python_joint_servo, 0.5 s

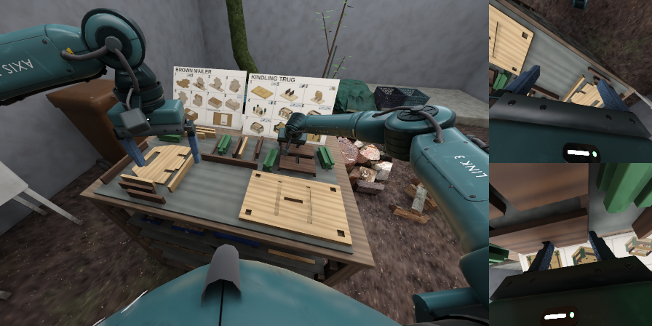R joints 90 26 -119 57 -109 47 -112, 703 -273 39, 54 -19 -82, 33 95 0, 67. L joints 107 39 -86 110 -72 99 -107, 395 132 255, 0 0 -100, 0 100 0, 110. Torso joints 418. Base. Head -6 43. Camera 112 -8 491, 73 -7 -68, -10 -100 0
right.servo_j([1.578, 0.446, -2.079, 1.003, -1.898, 0.814, -1.962])
right.gripper.move(0.067)
left.servo_j([1.867, 0.683, -1.496, 1.926, -1.261, 1.732, -1.863])
left.gripper.move(0.110)
torso.move(0.418)
base.move(0.000, 0.000, 0.000)
head.move(-0.097, 0.750)

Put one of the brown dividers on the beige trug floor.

right.servo_j([1.581, 0.448, -2.079, 1.006, -1.898, 0.816, -1.962])
right.gripper.move(0.054)
